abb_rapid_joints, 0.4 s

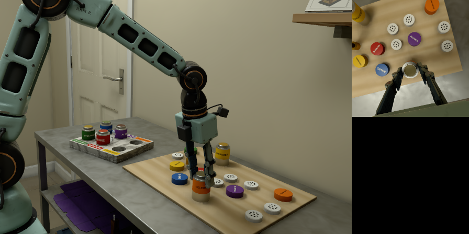R joints 7 14 -17 109 12 47 -31, 492 -162 79, 21 0 -98, 0 -100 1, 48. Torso joints 236. Base. Camera -78 -723 450, 62 74 -25, 77 -63 5
MoveAbsJ [6.8,14.5,-17.2,108.6,12.1,46.6,-30.9], vmax, fine, tool0;
g_MoveTo 48.3;
Set_torso [235.7];
Set_base [0.0,0.0,0.0];

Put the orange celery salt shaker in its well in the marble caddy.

MoveAbsJ [6.0,13.1,-17.1,107.9,11.2,48.5,-29.9], vmax, fine, tool0;
g_MoveTo 34.1;
